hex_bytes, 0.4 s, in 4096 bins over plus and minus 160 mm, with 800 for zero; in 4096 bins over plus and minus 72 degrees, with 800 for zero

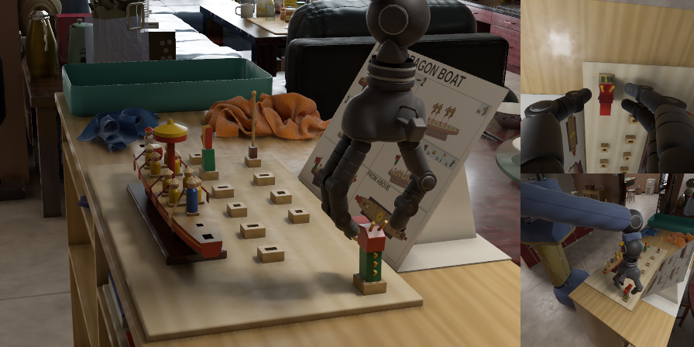R 158 410 1029, -5 100 -1, -95 -5 -29, 52, tips 0 -38 176, 15 36 178, -15 37 178. Camera 525, 1 32 95, 100 -2 0

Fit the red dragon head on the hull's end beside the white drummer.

80C7FA870800800800A90800800800800800800800800800
